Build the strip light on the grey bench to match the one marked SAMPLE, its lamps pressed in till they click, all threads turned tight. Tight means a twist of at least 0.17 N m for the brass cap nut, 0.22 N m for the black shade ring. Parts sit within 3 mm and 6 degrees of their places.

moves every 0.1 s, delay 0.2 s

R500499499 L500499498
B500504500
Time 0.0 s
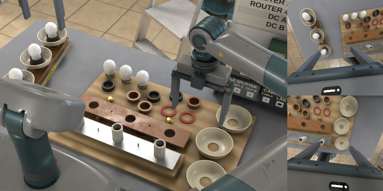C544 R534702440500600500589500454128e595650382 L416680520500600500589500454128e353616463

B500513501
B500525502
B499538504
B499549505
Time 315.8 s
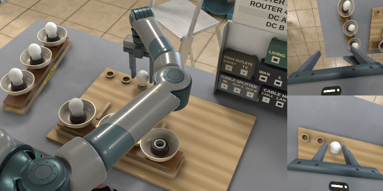C544 R495750531500600500593500463062e516686448 L350680548500600500591500458128e289617487

hold
hold
hold
hold
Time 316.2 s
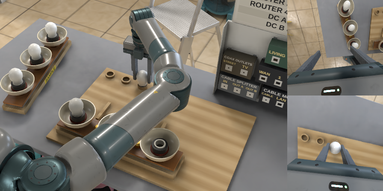C544 R495751531500600500593500463046e516686448 L349680547500600500591500458128e289617487

hold
R500493498
R501484498
R501469495
R502457490
R503449478
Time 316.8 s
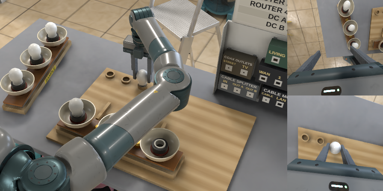C544 R495750531500600500593500463046e516685448 L350680548500600500591500458128e289617487

R505448464
R508453449
R510460437
R511468428e540485448
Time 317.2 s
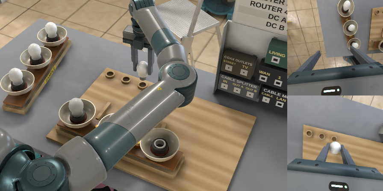C544 R496735526501600501593500463046e520678444 L349680548500600500591500458128e289617487

R512476423
R512482420
R512488419
R512493419
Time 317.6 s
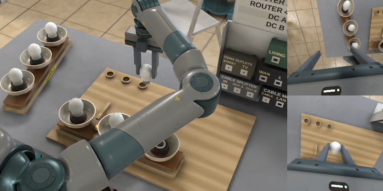C544 R499724505501600502593500463046e533672428 L350680547500600500591500458128e289617487

R512497419
R511501418
R511504419
R511509422e517507432
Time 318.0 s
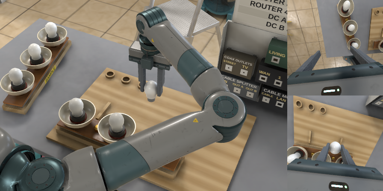C544 R503721483501600501593500463046e544673407 L350680547500600500591500458128e289617487

R510512429e513506434
R508512441e508507446
R505512455e505508458
R503509472
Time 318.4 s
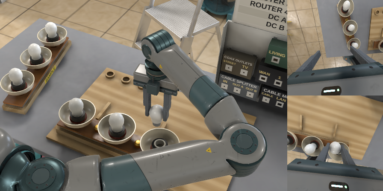C544 R507723455501600501593500463046e551675384 L350680547500600500591500458128e289617487

R501506484
hold
R500500496
hold
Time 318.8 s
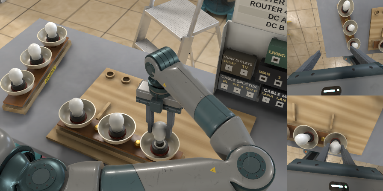C544 R508726444500600501593500463046e552677372 L350680547500600500591500458128e289617487

hold
hold
hold
hold
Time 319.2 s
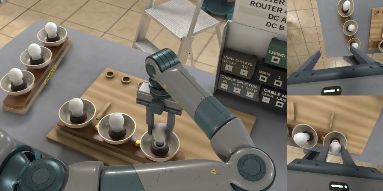C544 R509727442500600500593500463046e552677372 L350680547500600500591500458128e289617487

R499500499
R500501499
R500502499
R500504499
R500505499
R500506499
R499507499
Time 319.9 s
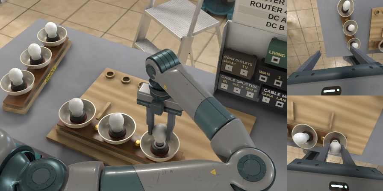C544 R509727442500600500593500463046e552677371 L350680547500600500591500458128e289617487

R499507499
R499506499
hold
hold
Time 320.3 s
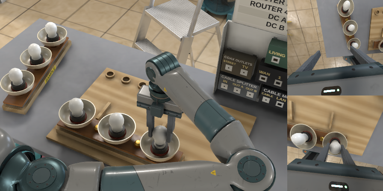C544 R509730442500600500593500463046e552678371 L350680547500600500591500458128e289617487

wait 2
R500500499
R500502499
R499504499
R499506499
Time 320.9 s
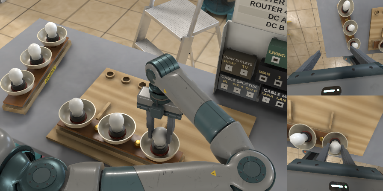C544 R509731442500600500593500463046e552679371 L350680547500600500591500458128e289617487

R499506499
R500506499
R500506499
R500508499
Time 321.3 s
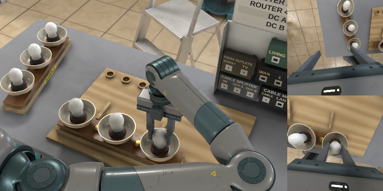C544 R509733442500600500593500463046e552680371 L350680547500600500591500458128e289617487

hold
R500506499
R500503499
R500500499
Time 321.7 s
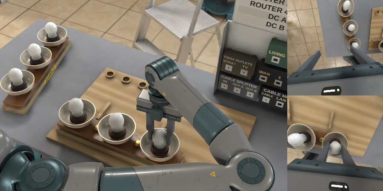C544 R509733442501600500593500463046e552680371 L349680547500600500591500458128e289617487

R500497499
R500496499
hold
hold
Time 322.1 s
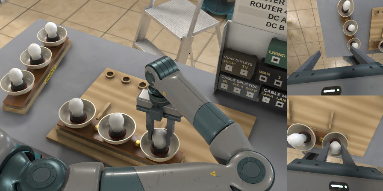C544 R509733443501600500593499463046e552680371 L350680547500600500591500458128e289617487

R499499499500500500500
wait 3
R499499499500500500516
hold
hold
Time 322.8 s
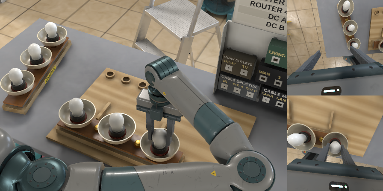C544 R509733443501600500593499463046e552680371 L350680547500600500591500458128e289617487

R500499499
hold
R500493499
R500484499
R499468499
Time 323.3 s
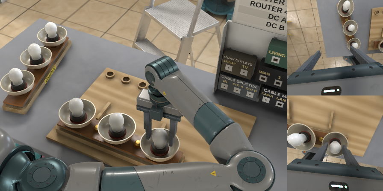C544 R509733442501600500593499463062e552680371 L350680547500600500591500458128e289617487

R499451498
R496438493
R493432486e497472505
R490439480500500500500e497472499
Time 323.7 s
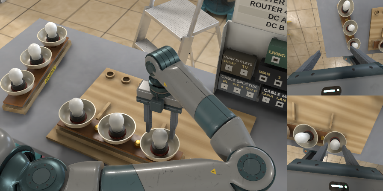C544 R509722442500600500593500463062e552677372 L350680547500600500591500458128e289617487

R488453476e497476494
R489470479e498482492
R492484484e498487493
R496492491e499492495
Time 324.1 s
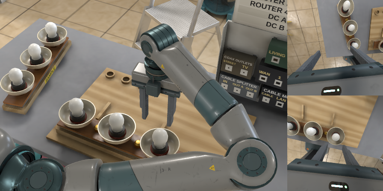C544 R506705437501600501593500463062e551668372 L350680547500600500591500458128e289617487

hold
hold
hold
hold
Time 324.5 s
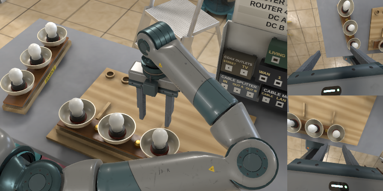C544 R505701434501600500593500463062e551665370 L350680547500600500591500458128e289617487

hold
hold
hold
hold
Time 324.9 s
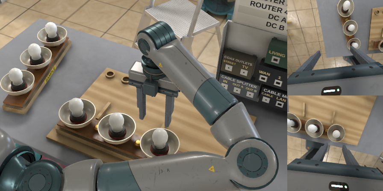C544 R505701434500600500593500463062e551665370 L350680547500600500591500458128e289617487

hold
hold
hold
hold
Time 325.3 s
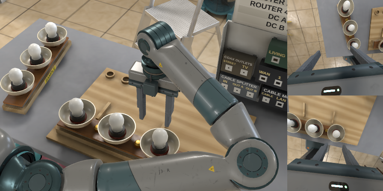C544 R505701434500600500593500463062e551665370 L350680547500600500591500458128e289617487

done
